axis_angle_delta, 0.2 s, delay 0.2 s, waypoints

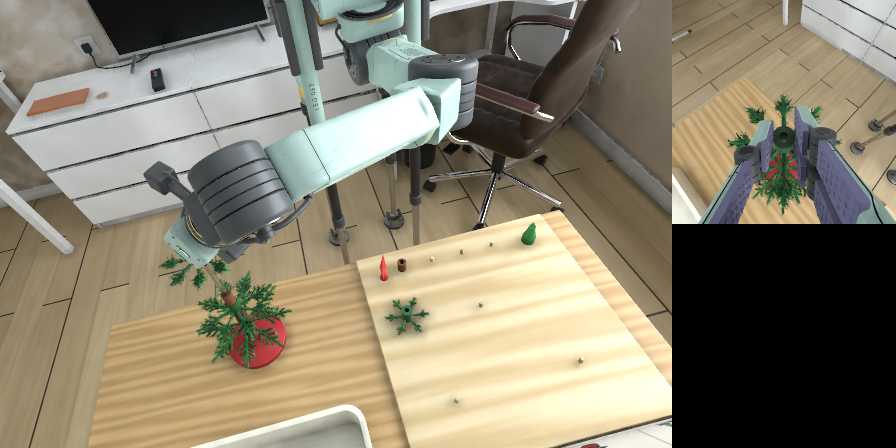R 654 -398 320, -52 -48 -71, -67 74 0, 19. Camera 1044 -230 718, -66 5 -75, 25 96 -15

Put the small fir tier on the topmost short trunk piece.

position: 0.1 -0.1 -3.8; gripper: 0.0
